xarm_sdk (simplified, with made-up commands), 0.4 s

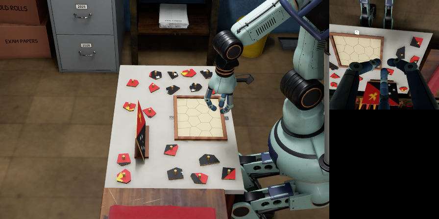R 286 83 172, 1 -1 -100, 43 90 0, 18, tips 0 -17 147, 15 9 147, -14 8 147. Base. Camera 486 1253 1178, -1 -75 -66, -100 0 1
arm.set_servo_cartesian([285.9, 83.0, 172.1, -179.8, 0.6, 154.7])
arm.set_gripper_position(106)
arm.move_thumb(0.0, -17.3, 146.5)
arm.move_index(14.5, 8.7, 146.7)
arm.move_middle(-14.4, 8.1, 146.6)
base.move(0.0, 0.0, 0.0)

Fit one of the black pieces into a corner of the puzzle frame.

arm.set_servo_cartesian([270.1, 160.8, 121.7, -180.3, 0.4, 157.5])
arm.set_gripper_position(105)
arm.move_thumb(0.0, -17.2, 146.5)
arm.move_index(14.4, 8.9, 146.4)
arm.move_middle(-14.4, 8.0, 146.4)
base.move(-0.2, 0.2, 0.0)
